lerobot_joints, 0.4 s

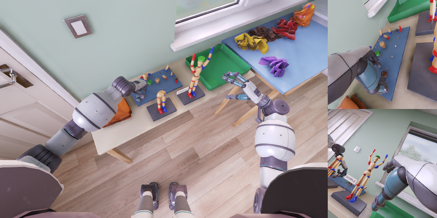R joints 9 21 21 89 116 -70 -88, 592 -353 897, 56 66 -50, 33 38 86, 119, tips 21 -14 152, 30 130 154, 6 130 154. L joints 30 34 -39 101 23 -58 25, 636 148 751, 0 0 -100, -95 31 0, 19, tips 24 -31 133, 26 -86 135, 8 -54 93. Torso joints 546. Base. Camera 122 0 1507, 47 0 -88, 1 -100 0
{"right_j1.pos": 9.3, "right_j2.pos": 20.7, "right_j3.pos": 21.1, "right_j4.pos": 88.7, "right_j5.pos": 116.3, "right_j6.pos": -69.6, "right_j7.pos": -88.3, "right_grip.pos": 100, "right_thumb_x.pos": 21.3, "right_thumb_y.pos": -13.6, "right_thumb_z.pos": 151.9, "right_index_x.pos": 29.9, "right_index_y.pos": 129.7, "right_index_z.pos": 153.6, "right_middle_x.pos": 5.8, "right_middle_y.pos": 130.3, "right_middle_z.pos": 154.5, "left_j1.pos": 29.5, "left_j2.pos": 34.3, "left_j3.pos": -39.2, "left_j4.pos": 101.3, "left_j5.pos": 22.8, "left_j6.pos": -58.5, "left_j7.pos": 24.6, "left_grip.pos": 16, "left_thumb_x.pos": 24.2, "left_thumb_y.pos": -30.5, "left_thumb_z.pos": 133.2, "left_index_x.pos": 25.7, "left_index_y.pos": -86.3, "left_index_z.pos": 134.8, "left_middle_x.pos": 8.3, "left_middle_y.pos": -54.1, "left_middle_z.pos": 92.7, "t1.pos": 546.3, "forward.pos": 0.0, "left.pos": 0.0, "turn_left.pos": 0.0}

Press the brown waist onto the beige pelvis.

{"right_j1.pos": 9.3, "right_j2.pos": 20.6, "right_j3.pos": 21.1, "right_j4.pos": 88.7, "right_j5.pos": 116.3, "right_j6.pos": -69.6, "right_j7.pos": -88.3, "right_grip.pos": 100, "right_thumb_x.pos": 21.2, "right_thumb_y.pos": -13.5, "right_thumb_z.pos": 151.9, "right_index_x.pos": 30.0, "right_index_y.pos": 129.5, "right_index_z.pos": 153.6, "right_middle_x.pos": 5.7, "right_middle_y.pos": 130.2, "right_middle_z.pos": 154.5, "left_j1.pos": 28.9, "left_j2.pos": 33.6, "left_j3.pos": -39.5, "left_j4.pos": 99.4, "left_j5.pos": 22.0, "left_j6.pos": -56.5, "left_j7.pos": 24.3, "left_grip.pos": 16, "left_thumb_x.pos": 24.3, "left_thumb_y.pos": -30.7, "left_thumb_z.pos": 132.7, "left_index_x.pos": 25.7, "left_index_y.pos": -86.5, "left_index_z.pos": 134.8, "left_middle_x.pos": 8.3, "left_middle_y.pos": -54.3, "left_middle_z.pos": 92.2, "t1.pos": 546.4, "forward.pos": 0.0, "left.pos": -0.1, "turn_left.pos": 0.0}
